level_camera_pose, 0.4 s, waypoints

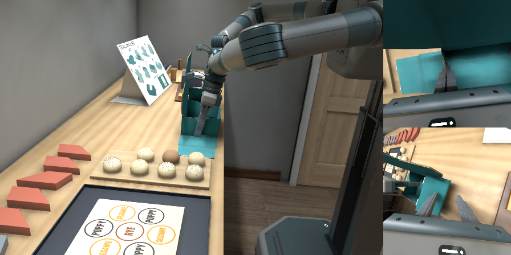R 69 402 1396, -28 78 -56, -11 55 83, 62. L 49 472 1122, -21 98 2, 7 0 100, 2. Base. Camera 489, 2 37 93, 100 -5 0
R517600599472578444489555583062 L512618531479598502507500600002 B500500500

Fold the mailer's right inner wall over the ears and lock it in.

R515600589466576445485553583062 L513622531479598502508500600000
